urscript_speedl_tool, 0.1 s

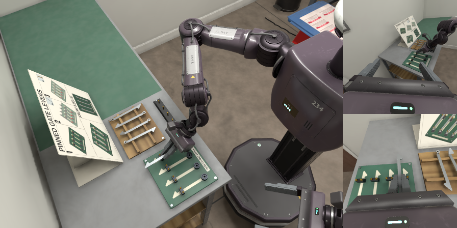R -84 893 395, -61 69 -38, -53 0 85, 9. L 181 644 140, -88 36 31, 41 27 87, 110. Base. Camera 951, -6 84 54, 100 7 0

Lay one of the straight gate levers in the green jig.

speedl(in_tool([-0.044, -0.234, -0.037, -0.05, 0.00, 0.05]), a=5) # right
rq_move(255) # right
speedl(in_tool([0.000, 0.000, 0.000, 0.00, 0.00, 0.00]), a=5) # left
rq_move(0) # left
set_base([0.000, 0.000, 0.00])
